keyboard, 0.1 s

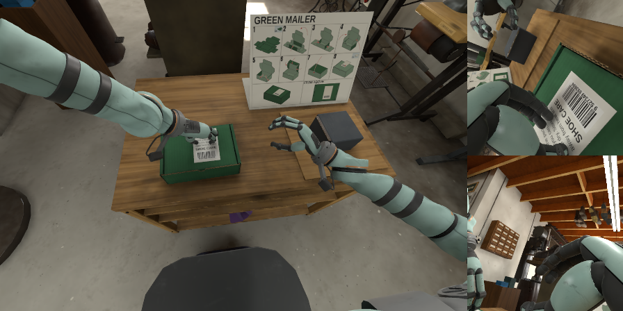R 119 381 274, -89 39 24, -20 -80 57, 34, tips 12 16 104, 18 63 105, 3 63 105. L -76 450 298, -1 96 26, -99 4 -16, 30, tips 13 -19 104, 17 -62 105, 4 -62 105. Base. Head -8 46. Camera 535, 3 87 49, 100 -3 0

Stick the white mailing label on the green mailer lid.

R> d4 r2 w3 i1 l1 z3 L> d6 r3 s6 z4 thumb 0 1 0
